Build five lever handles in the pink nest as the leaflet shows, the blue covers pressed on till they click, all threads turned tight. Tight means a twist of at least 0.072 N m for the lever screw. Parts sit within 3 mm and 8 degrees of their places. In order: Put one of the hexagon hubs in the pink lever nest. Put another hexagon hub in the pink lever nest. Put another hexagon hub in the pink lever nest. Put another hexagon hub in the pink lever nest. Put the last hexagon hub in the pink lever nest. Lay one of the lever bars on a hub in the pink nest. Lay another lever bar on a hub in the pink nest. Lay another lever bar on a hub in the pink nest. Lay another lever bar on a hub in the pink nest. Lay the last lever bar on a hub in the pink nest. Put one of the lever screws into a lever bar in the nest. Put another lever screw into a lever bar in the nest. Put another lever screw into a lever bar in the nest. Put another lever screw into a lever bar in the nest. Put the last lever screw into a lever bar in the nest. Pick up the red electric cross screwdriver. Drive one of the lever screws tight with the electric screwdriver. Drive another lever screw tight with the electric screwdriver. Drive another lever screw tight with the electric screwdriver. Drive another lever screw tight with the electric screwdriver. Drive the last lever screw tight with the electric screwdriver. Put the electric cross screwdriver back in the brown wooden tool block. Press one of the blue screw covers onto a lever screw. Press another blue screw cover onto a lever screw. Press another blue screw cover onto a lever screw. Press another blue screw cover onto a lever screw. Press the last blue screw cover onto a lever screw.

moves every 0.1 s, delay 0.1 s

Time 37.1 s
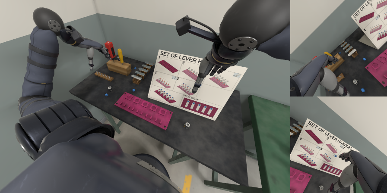C553 R550562311500600500556500583096t515488623i521606624m504606625r487607622l472604602e605518249 L441577359500600500444500417096t515512623i521394624m504394625r487393622l472396602e390585298 E535552

hold
R500497500 L500497500
R500490500e500491500 L500490500e500490500
R500482500e500482500 L500481500e500482500
R500477499e500477500 L500476499e500477500
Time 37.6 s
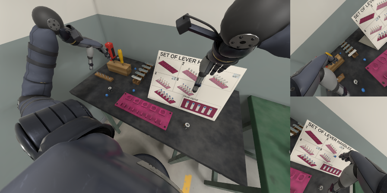C553 R550562311500600500556500583096t515488623i521606624m504606625r487607622l472604602e605519248 L441576359500600500444500417096t515512623i521394624m504394625r487393622l472396602e390586298 E535552

R500477499e500478500 L500477499e500478500
R500480499e500479500 L500481500e500480499
R500488500e501486500 L500489500e500487498
hold
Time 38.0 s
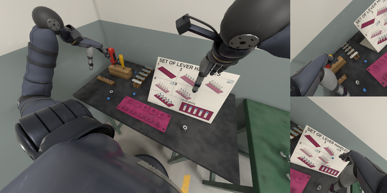C553 R550562311500600500556500583096t515488623i521606624m504606625r487607622l472604602e605519249 L441576359500600500444500417096t515512623i521394624m504394625r487393622l472396602e390586299 E535552

hold
hold
hold
hold
R501499500
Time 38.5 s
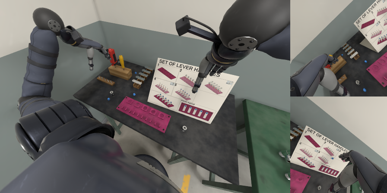C553 R550562311500600500556500583096t515488623i521606624m504606625r487607622l472604602e605518249 L441577359500600500444500417096t515512623i521394624m504394625r487393622l472396602e390585298 E535552

R502497503500500502500
R506494507501500506500e508510498
R511489512503500510500e514518496
R519485517504501514500e518524493
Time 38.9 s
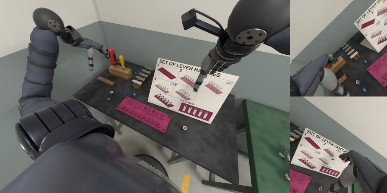C553 R551561313494600501556502583096t515488623i521606624m504606625r487607622l472604602e607520248 L441577359500600500444500417096t515512623i521394624m504394625r487393622l472396602e390585298 E535552

R531482521505502517500e521530490
R544481523506503519500e524536486
R560482522507505520500e525540481
R578486519509508520500e525543475
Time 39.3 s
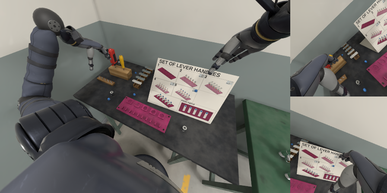C553 R565552323469595509557511581096t515488623i521606624m504606625r487607622l472604602e616533244 L441577359500600500444500417096t515512623i521394624m504394625r487393622l472396602e390585298 E535552

R596494512510511519500e524547469
R612504501510514518500e522549465
R623515487510517515500e518546458
R629526470509519512500e514543453
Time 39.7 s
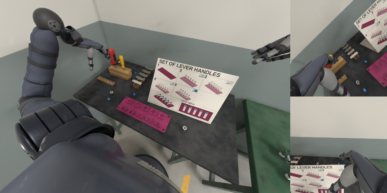C553 R607551327447580529567518572096t515488623i521606624m504606625r487607622l472604602e626552232 L441577359500600500444500417096t515512623i521394624m504394625r487393622l472396602e390585298 E535552

R630535453508520508500e510538452
R624541438506521505500e506532451 L500499500
R613543426504521503500e503525451
R599541419502520500500e500519454
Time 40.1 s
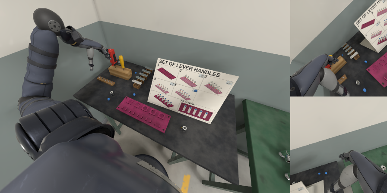C553 R662566307450570552583520552096t515488623i521606624m504606625r487607622l472604602e630568212 L441577359500600500444500417096t515512623i521394624m504394625r487393622l472396602e390585298 E535552

R583536417500519498500e498513457
R567530420498517497500e497508463
R552524429497514497500e497504470
R537517442497510497500e497502477
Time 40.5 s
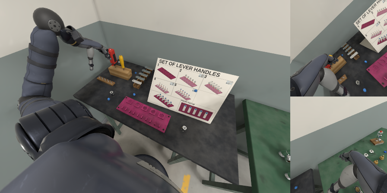C553 R697581273467571562594519528096t515488623i521606624m504606625r487607622l472604602e630574194 L441577359500600500444500417096t515512623i521394624m504394625r487393622l472396602e390585299 E535552

R525511457498507498500
R514506475499505499500
R505503490499502499500
hold
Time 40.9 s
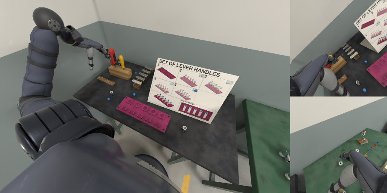C553 R708586257475573564597517519096t515488623i521606624m504606625r487607622l472604602e629575186 L441577359500600500444500417096t515512623i521394624m504394625r487393622l472396602e390585299 E535552

hold
hold
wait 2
L501500500
L503501501499501499500
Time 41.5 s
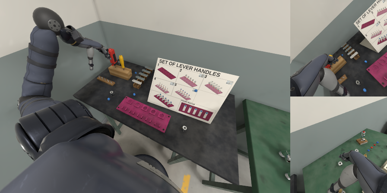C553 R708586256475573563597517519096t515488623i521606624m504606625r487607622l472604602e629575185 L441577359500600500444500417096t515512623i521394624m504394625r487393622l472396602e390585299 E535552

L505502502499503499500e504503504
L507504503499504498500e506505506
L510504504498505498500e506505507
L512505505498507497500e507504508
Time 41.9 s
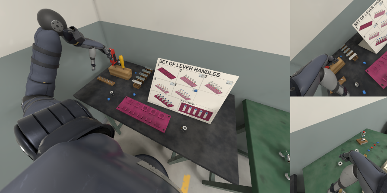C553 R707586256475573563597517519096t515488623i521606624m504606625r487607622l472604602e629574185 L443578360502600498440500420096t515512623i521394624m504394625r487393622l472396602e391586300 E535552

L515504506498508497500e509505510
L517505506498509496500e511505512
L520505507498510496500e512505514
L523505507498511496500e513504515
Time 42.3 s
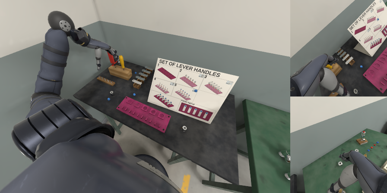C553 R707586256475573563597517519096t515488623i521606624m504606625r487607622l472604602e629575185 L450580363506600495430500428096t515512623i521394624m504394625r487393622l472396602e395588304 E535552

L525503508498512496500e514502517
L527502508498512496500e516501518
L529501507499513496500e517500518
L530500507499514496500e518499519
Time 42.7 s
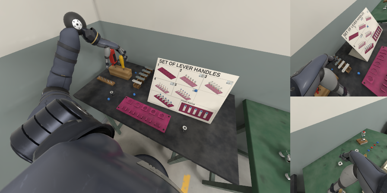C553 R707586256475573563597517519096t515488623i521606624m504606625r487607622l472604602e629575185 L462581366510599490419502442096t515512623i521394624m504394625r487393622l472396602e401588312 E535552

L531498507500514497500e518497520
L531496506500514497500e518494520
L531495506501514497500e518491519
L531494506501514498500e518489519
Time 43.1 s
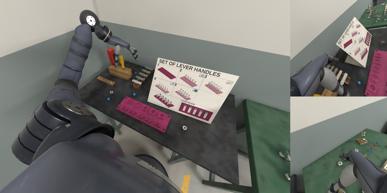C553 R707586256475573563597517519096t515488623i521606624m504606625r487607622l472604602e629575185 L475580369511598487408505461096t515512623i521394624m504394625r487393622l472396602e408586320 E535552

L529492505502513499500e518487519
L528491505502512499500e517486517
L526490505502512500500e515483515
L523490505503511500500e513480514
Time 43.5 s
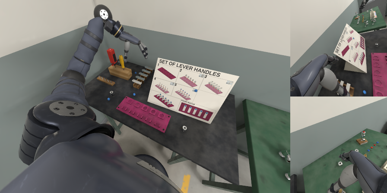C553 R707586256475573563597517519096t515488623i521606624m504606625r487607622l472604602e629575185 L488577371510599487402507480096t515512623i521394624m504394625r487393622l472396602e416581329 E535552

L520489505504510500500e511480512
L518489505504508501500e511480511
L515489505503507501500e510479510
L513489506503507502500e509480508
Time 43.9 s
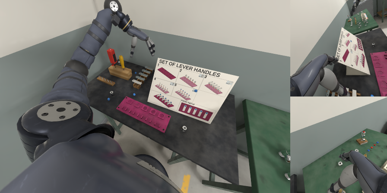C553 R707586256475573563597517519096t515488623i521606624m504606625r487607622l472604602e629575185 L496572374506599491400506495096t515512623i521394624m504394625r487393622l472396602e422572335 E535552

L510489506504506502500e508480507
L508489506504505501500e505480505
L506490505503504501500e504481504
L504491505503503501500e504485503
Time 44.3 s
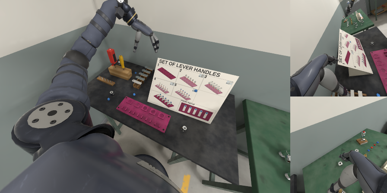C553 R707586256475573563597517519096t515488623i521606624m504606625r487607622l472604602e629575185 L500568376503600495400503504096t515512623i521394624m504394625r487393622l472396602e425563338 E535552

L503492505503502501500e503487502
L502493504503501501500e501489501
L501494503502501501500e501490501
L500496502501501501500e501492501
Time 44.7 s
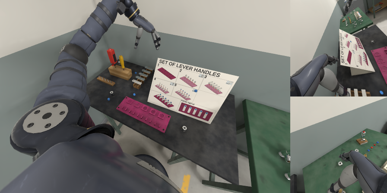C553 R707586256475573563597517519096t515488623i521606624m504606625r487607622l472604602e629575185 L502565378501600499400501507096t515512623i521394624m504394625r487393622l472396602e427557339 E535552

L500497501
hold
hold
hold
B500500498
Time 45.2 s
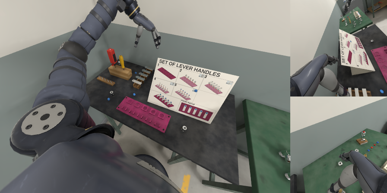C553 R707586256475573563597517519096t515488623i521606624m504606625r487607622l472604602e629575185 L502564379500600500400500508096t515512623i521394624m504394625r487393622l472396602e427555339 E535552

B500500493
L500500500 B500500486
B500500478
R501500498 B500500472
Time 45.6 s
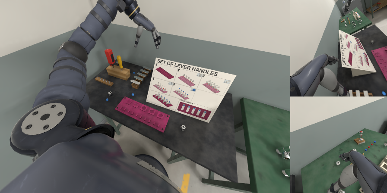C553 R708586256475573563597517519096t515488623i521606624m504606625r487607622l472604602e630575186 L502564379500600500400500508096t515512623i521394624m504394625r487393622l472396602e426555338 E535552

L502500499 B500500466
B500500460
R500500499 B500500454
B500500448
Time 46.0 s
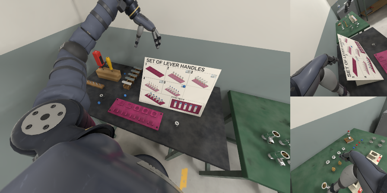C553 R708586256475573563597517519096t515488623i521606624m504606625r487607622l472604602e630575187 L502564379500600500400500508096t515512623i521394624m504394625r487393622l472396602e425555338 E535552

B500500443
R500500499 L501499500 B500500438
R500500498 B500500434
R500500499500501500500 B500500430
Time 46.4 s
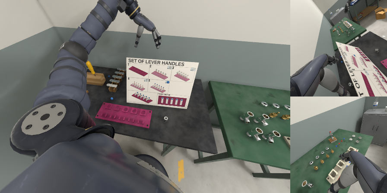C553 R708586256475573563597517519096t515488623i521606624m504606625r487607622l472604602e630575188 L502564379500600499400500508096t515512623i521394624m504394625r487393622l472396602e425555338 E535552

R500500499 B500500426
B500500423
B500500420
B500500418
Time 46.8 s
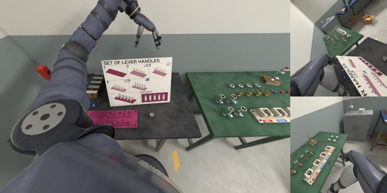C553 R708586256476573563597517518096t515488623i521606624m504606625r487607622l472604602e630575188 L502564379500600499400500508096t515512623i521394624m504394625r487393622l472396602e424555337 E535552

L500500499 B500500416
R500499499 L500500499501501500500 B500500415
B500500414
L500499499500500500500 B500500414
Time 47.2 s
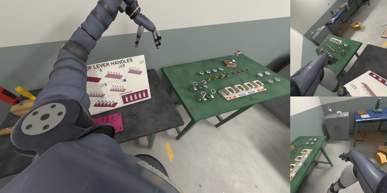C553 R708586255475573563597517518096t515488623i521606624m504606625r487607622l472604602e630575189 L502564379500600500400500508096t515512623i521394624m504394625r487393622l472396602e424555337 E535552

B500500415
B500500416
B500500417
L499500500 B500500419
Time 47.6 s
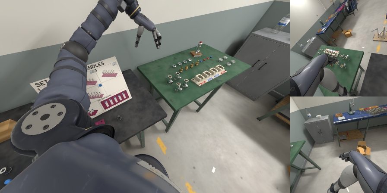C553 R708586255475573563597517518096t515488623i521606624m504606625r487607622l472604602e630574189 L502564379500600500400500508096t515512623i521394624m504394625r487393622l472396602e424555337 E535552

B500500422
B500500425
B500500428
R499500501 B500500432
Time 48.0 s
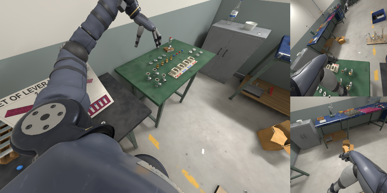C553 R708586255475573563597517518096t515488623i521606624m504606625r487607622l472604602e630574188 L502564379500600500400500508096t515512623i521394624m504394625r487393622l472396602e424555338 E535552

B500500437
L499500500 B500500442
B500500447
B500500452
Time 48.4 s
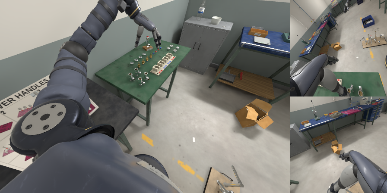C553 R708586256475573563597517518096t515488623i521606624m504606625r487607622l472604602e629575187 L502564379500600500400500508096t515512623i521394624m504394625r487393622l472396602e425555338 E535552

B500500458
R500499501 L499500500 B500500464
L498500500 B500500471
R499500502 B500500477
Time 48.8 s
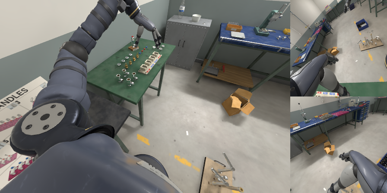C553 R708586256475573563597517518096t515488623i521606624m504606625r487607622l472604602e629575186 L502564379500600500400500508096t515512623i521394624m504394625r487393622l472396602e426555339 E535552

B500500484
R499499502500499500500 L498500500 B500500491
B498500497
L499500501 B491500500
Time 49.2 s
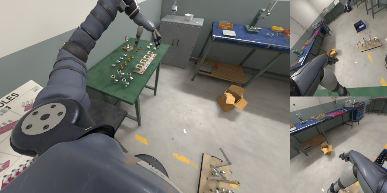C553 R708586257475573563597517519096t515488623i521606624m504606625r487607622l472604602e629575186 L501564379500600500400500508096t515512623i521394624m504394625r487393622l472396602e427555339 E535552

B479500500
B466500500
R497497494 B454500500
B446500500
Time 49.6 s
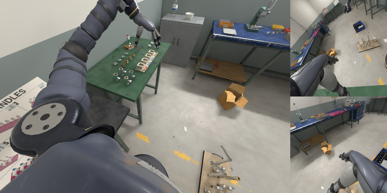C553 R707586256475573563597517519096t515488623i521606624m504606625r487607622l472604602e630574187 L501564379499600499400500508096t515512623i521394624m504394625r487393622l472396602e428555340 E535552

B440500499
B437500499
B437500499
B441500500
